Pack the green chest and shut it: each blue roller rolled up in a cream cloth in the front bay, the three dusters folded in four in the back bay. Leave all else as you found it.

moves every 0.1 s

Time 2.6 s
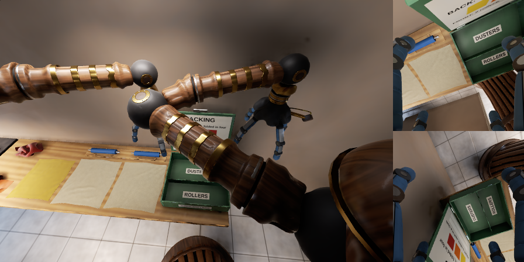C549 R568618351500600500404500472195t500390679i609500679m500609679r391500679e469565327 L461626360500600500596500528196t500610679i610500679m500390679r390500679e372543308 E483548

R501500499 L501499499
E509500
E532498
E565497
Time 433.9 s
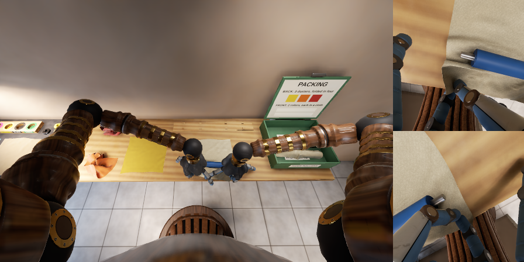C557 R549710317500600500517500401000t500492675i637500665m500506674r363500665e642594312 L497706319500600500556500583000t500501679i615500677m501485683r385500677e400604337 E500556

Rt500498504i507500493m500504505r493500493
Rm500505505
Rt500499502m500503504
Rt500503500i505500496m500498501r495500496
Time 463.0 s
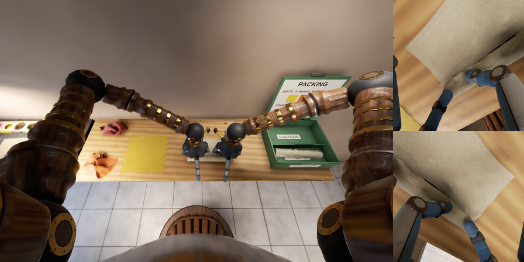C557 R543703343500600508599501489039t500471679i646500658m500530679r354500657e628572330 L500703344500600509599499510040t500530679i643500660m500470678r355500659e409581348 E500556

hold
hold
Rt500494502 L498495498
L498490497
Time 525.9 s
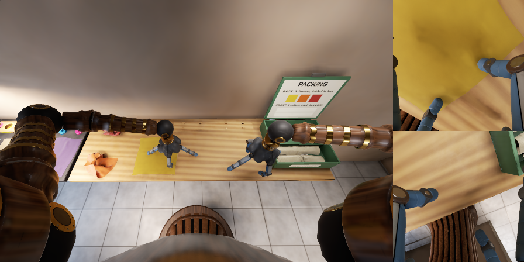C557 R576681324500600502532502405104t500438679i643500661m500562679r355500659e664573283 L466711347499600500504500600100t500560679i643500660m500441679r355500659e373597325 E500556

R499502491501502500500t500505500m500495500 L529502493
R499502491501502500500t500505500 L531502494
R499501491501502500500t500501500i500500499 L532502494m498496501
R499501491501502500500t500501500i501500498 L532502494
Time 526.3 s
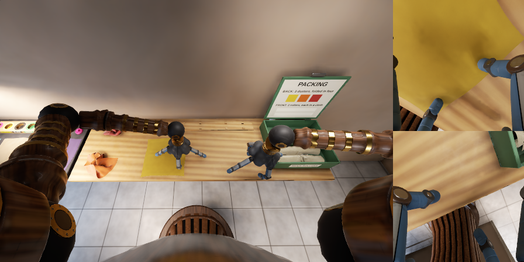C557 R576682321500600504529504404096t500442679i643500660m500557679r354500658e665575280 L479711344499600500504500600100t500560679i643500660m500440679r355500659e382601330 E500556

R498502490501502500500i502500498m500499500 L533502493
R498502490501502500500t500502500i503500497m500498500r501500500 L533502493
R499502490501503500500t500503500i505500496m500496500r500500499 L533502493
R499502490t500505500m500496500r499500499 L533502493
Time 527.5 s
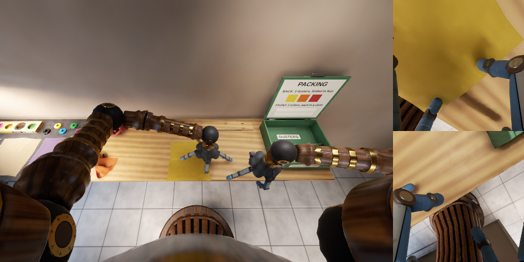C557 R575685310500600508520508402080t500450679i646500658m500549679r359500662e667582270 L517711338499600500504500600100t500559679i643500660m501440679r355500659e416611340 E500556

R499500495501502500500t500504500m500495500 L519503496m497498501
R499500497501502500500t500502500i499500501m500498500r495500496 L516503496t500502500
R499500498501502500500t500501500i499500500r495500495 L513503496m497498500
Rt500500501i501500499m500499500 L511503496m496498500
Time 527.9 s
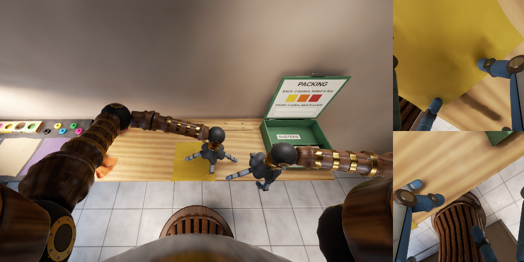C557 R575686309500600509517509402075t500452679i644500660m500547679r358500661e667583268 L523711337499600500504500600100t500560679i643500660m501440679r355500659e423612341 E500556

Rt500501500i500500499m500498500r498500498 L509503497
Ri503500497m500499500r496500496 L508503497
Rt500502499m500498499r496500496 L507502497
R499499499i503500497r496500497 L506502498
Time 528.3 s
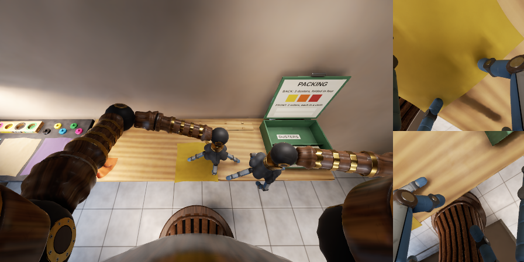C557 R575686309500600509517509402072t500454679i641500662m500545679r359500662e667583268 L526711336499600500504500600100t500560679i643500660m500441679r355500659e426613341 E500556

Ri504500496m500499500r495500495
Ri504500497m500499500r496500496 L502502498m498497501
Ri504500497r499500499
Rr502500502
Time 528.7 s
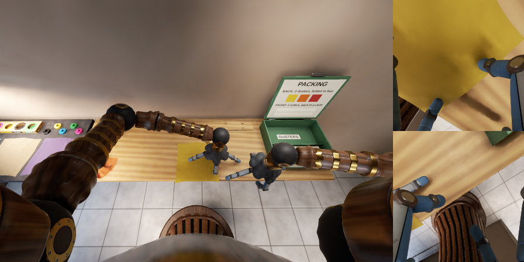C557 R574685309500600509517509402070t500454678i644500660m500544678r355500659e667583268 L527711336500600500504500600100t500560679i643500660m500440679r355500659e427613341 E500556

hold
Ri500500499
Rr502500501 L500502497
Ri501500499 L500500496
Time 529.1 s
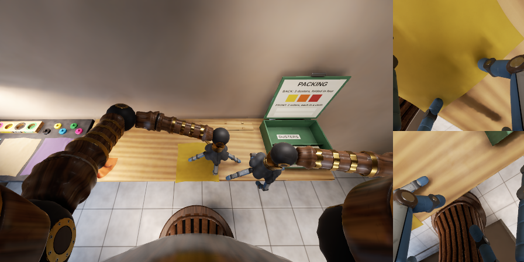C557 R574686309500600509517509402070t500454678i640500663m500544678r359500661e667583268 L527711336500600500504500600100t500560679i643500660m499441679r355500659e427613341 E500556

L499494496
L499487497t500500499m499496501
L500482499t500499500m501500500
R498500499t500502500i506500495r495500496 L498483498500501500500t500496500i503500497m502505500
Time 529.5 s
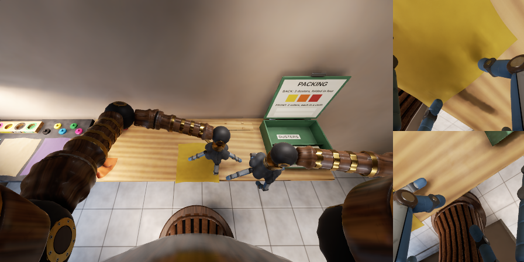C557 R574685309500600509517509402070t500454678i640500662m500544678r359500661e667583268 L527705335500600500504500600103t500560679i643500660m498438680r355500659e426611342 E500556

R497500499t500500501i505500496r497500498 L493488496501504500500t500499500i502500498m502503499r500500499
R495501498501500500500i505500495r496500497 L487492494502507500500t500499500i503500497r499500499
R492503498502500500500t500501500i502500498m500499500r499500499 L479494491503509501500t500496500m501505500
R490504498502500499500i499500500r501500501 L472494487502509501500t500498500i503500497m500502500r497500498
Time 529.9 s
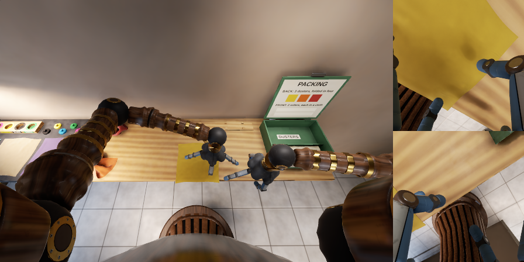C557 R572687309500599511517511402069t500455679i645500658m500544678r355500658e666586268 L520702332499600504515496599094t500556679i642500661m500443679r357500660e421607343 E500556

R487505497502500499500i501500499m500500501r499500500 L466495486502508501500i504500497m500501500r497500497
R487505498502500500500t500501500i499500501m500499500r501500501 L463496484502508500500t500495500m500505500
Rt500499500i502500499m500501500r499500499 L461496483502508501500t500495500
Rt500501500i499500501m500499500r501500501 L466497485501507501500t500495500m500505500
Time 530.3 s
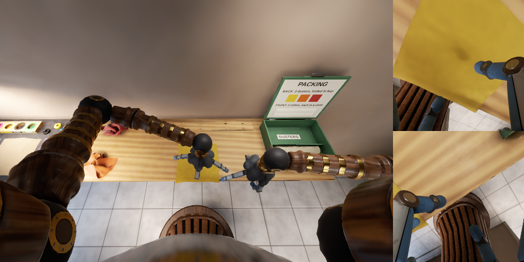C557 R569688309500599513517512402068t500456679i645500658m500544679r357500660e665591271 L505700326500600507527493596085t500552679i645500658m500447679r354500658e408603341 E500556

R500500498i501500499r497500497 L482499491t500499500m500502500
Rt500501500i499500500m500499500r498500498 L495500497500501501500t500499500i498500501m500502500r502500502
Rt500501500i499500501m500499500r499500499 Li500500499m500501500r499500500
Ri501500499m500499500r497500497 Lt500499500i499500501m500502500r501500501
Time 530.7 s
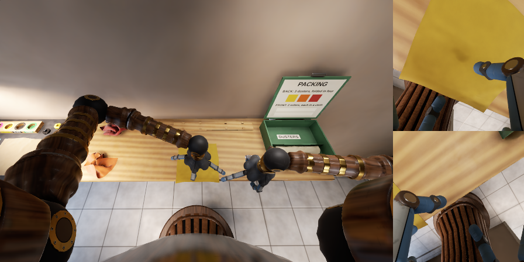C557 R569689308500599513517512402066t500457679i645500659m500543679r358500661e664591270 L502700325499600507529493595082t500550679i644500658m500449679r354500658e405601341 E500556

Ri500500501r498500498 Li502500499r499500499
Ri498500502m500499500 Lt500499500i500500501m500502500r501500500
R498499499i501500499r495500496 Li501500500m500501500r498500498
Rr495500496 L499499499r496500496
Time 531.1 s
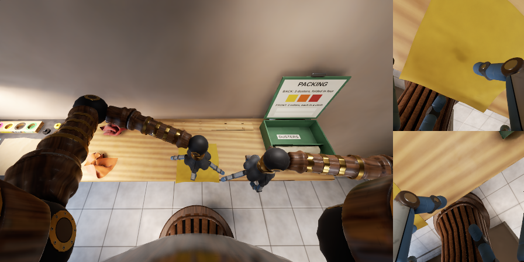C557 R569688309500599513517512402065t500457679i644500659m500542679r356500660e665591271 L502700325499600507529493595079t500549679i646500658m500451679r358500661e405601341 E500556

Lr495500496
hold
hold
R499500500 L492500496501503500500t500499500m500501500r499500499
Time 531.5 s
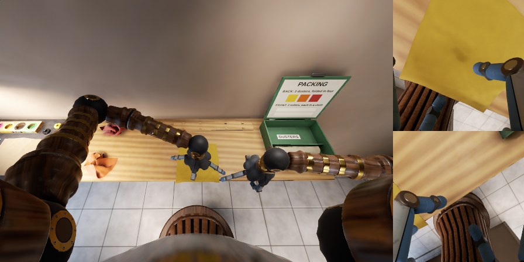C557 R569689309500599513517512402065t500457679i646500657m500542679r356500659e664591271 L502700325499600507529493595079t500549679i645500658m500451679r354500657e405601341 E500556

R499502501 L484500493501506500500i499500500m500502500r501500501
R499503502499500500500i498500502m500499500r499500499 L478500490501506500500t500498500i501500499r500501500
R499504503t500501500i500500501m499500500r498500498 L476500488501506500500t500499500i501500499r501500501
R498505504i499500501m500499500r499500499 L476500489501507500500t500499500i502500498m500501500
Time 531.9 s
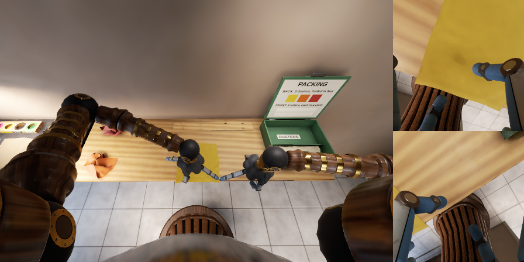C557 R569690310500599512517511402064t500458679i646500658m500541679r356500660e664592272 L493700321500600509539491592076t500548679i643500660m500453679r355500658e398598339 E500556

R498505504t500502500i501500499r498500498 L477500489501507500500t500496500i503500497m500505500r499500499
R498506504499500500500t500501500i499500500m500499500r499500499 L479501489501506501500t500495500r499500499
R497506504i502500498r497500498 L483502490501506500500
R495505503i504500496r496500496 L487502491503505498500t500499500i503500497r500500499
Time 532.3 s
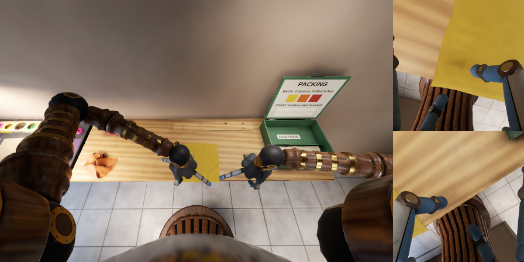C557 R568693312500599510517510402062t500459679i642500662m500540679r356500659e663593274 L485701317501599511547489587067t500543679i642500661m500457679r355500659e391595337 E500556

R492505502502500499500i505500496r497500497 L490502491505504496500t500499500i504500496m500501500r499500499
R486506501 L492504489505504495500i503500497m500501500r499500499
R482506500502500500500 L494505487505504495500t500498500i504500496m500501500r496500497
R479507499502500500500 L495505487505503495500t500499500i504500497m500502500r497500497
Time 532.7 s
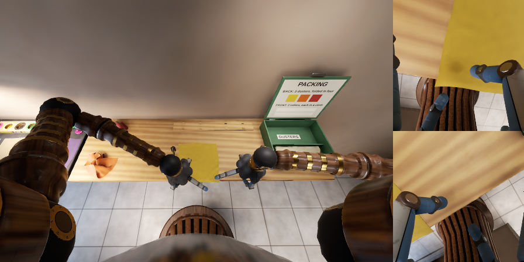C557 R562696313500599513517513402062t500459679i646500658m500540679r354500657e660599277 L482703313509598519551479583064t500542679i641500662m500458679r356500660e385597333 E500556

R476507498502500500500 L496505489506503495500t500499500i505500496m500501500r497500497e490505492
R476507498502500500500 L497504491506504495500i504500497m500501500r500500499e490504492
R475506498502500500500 L498504494505504495500i502500498r499500499
R473506497503500501500 L499504496
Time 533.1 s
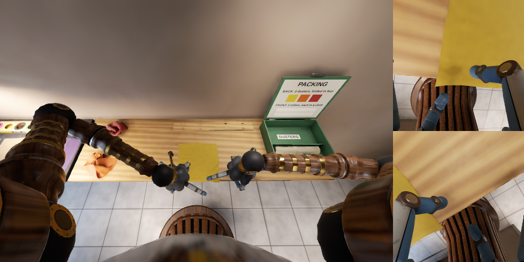C557 R551699313500599516517516403062t500459679i646500657m500540679r354500657e653609283 L482705310517595525554469578063t500541679i645500658m500459679r355500658e380600329 E500556

R469506497504500501500 L499503498
R465507497505499501500 L500502499
R463506496505499502500 L500502499
R464506495504500502500 L499502499
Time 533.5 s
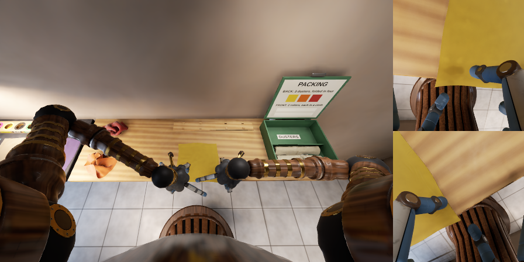C557 R536702312498598522517522404062t500459679i646500657m500540679r354500657e642622289 L482706310518595525554469579063t500541679i646500658m500459679r354500657e380601328 E500556

R467506495504500502500 L499502499
R475507496505500502500 L500502499
R483507497504500502500 L500503499
R492509498 L500506499
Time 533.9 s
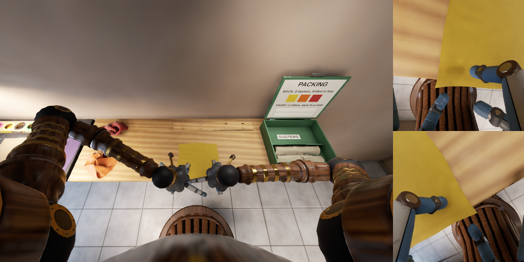C557 R527706311496596527516528405062t500459679i646500657m500540679r354500657e634630292 L482707310518595525554469579063t500541679i646500658m500459679r354500657e380601328 E500556

R498512499501500500500 L500508499
R500513499501500500500 L500510499
R500513499e499494509 L500511499
R500511499e499490515 L500510499
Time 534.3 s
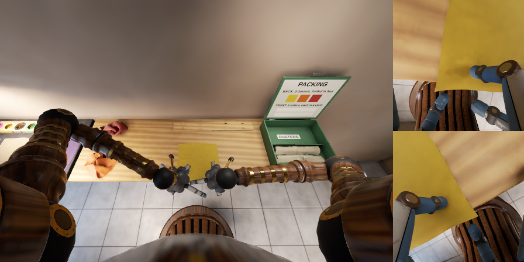C557 R526712311496596528516529406062t500459679i646500657m500540679r354500657e632631293 L482712310517595525554469579063t500541679i646500658m500459679r354500657e381604327 E500556

R500507500e499492513 L500507500
R500503501e500496507 L499503501
R501500502 L499500502
R500499504 L500499504
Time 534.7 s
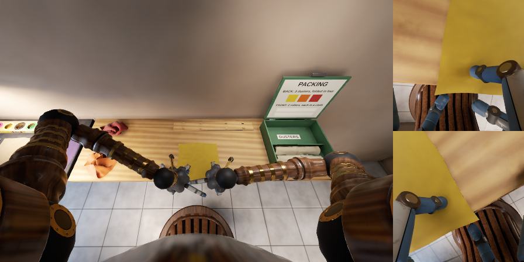C557 R527713312496596528516528405062t500459679i646500657m500540679r354500657e632629296 L482713311518595525554469579063t500541679i646500658m500459679r354500657e381605327 E500556

R500499506 L500499507
R500500508 L500499508e501493504
R500500508 L500500508e501493504
R500499506 L500500506e500495502
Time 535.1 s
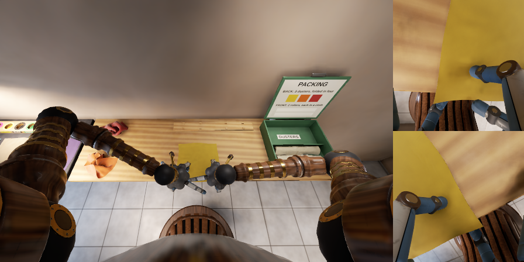C557 R527713316496596528516528405062t500459679i646500657m500540679r354500657e632628297 L482713314517595525554469579063t500541679i646500658m500459679r354500657e381603328 E500556

R500499504 L500499504e501496502
R499499502498500500500 L500498502498500501500
R499498501496500499500 L501498501496500503500
R500498501495500499500 L501498501495500504500
